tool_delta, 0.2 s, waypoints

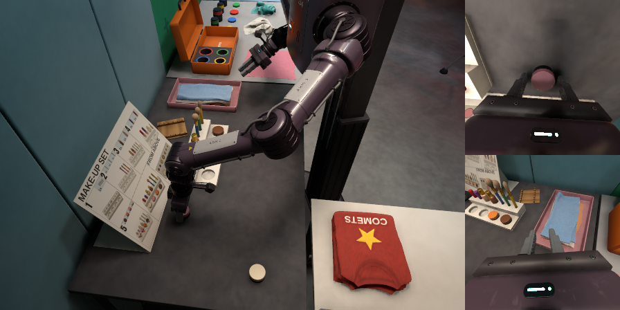R 20 793 1200, -78 57 -25, -30 1 95, 26. L -198 936 600, -14 99 2, -13 0 -99, 62. Base. Camera 963, -2 74 67, 100 3 0

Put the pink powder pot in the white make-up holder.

R500500500 L500500500500500500496 B500500500
